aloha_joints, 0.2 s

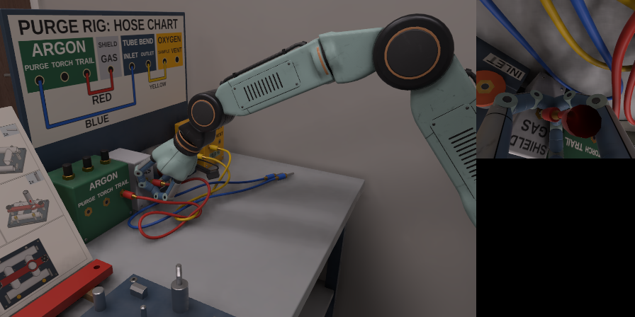R joints -5 16 88 1 26 -94, 662 61 47, 59 7 -80, -13 99 -1, 0, tips 0 -9 131, 3 0 131, -6 4 131. Torso joints 82. Base. Camera 142 628 419, 44 -82 -36, -88 -48 2
[-0.087, 0.287, 1.529, 0.020, 0.457, -1.643, 0.00, 0.000, -0.009, 0.131, 0.003, 0.000, 0.131, -0.006, 0.004, 0.131, 0.082, 0.000, 0.000, 0.000]

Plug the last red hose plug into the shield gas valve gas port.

[-0.084, 0.282, 1.536, 0.036, 0.446, -1.656, 0.05, 0.000, -0.020, 0.132, 0.015, 0.009, 0.131, -0.016, 0.009, 0.131, 0.083, 0.000, 0.000, 0.000]
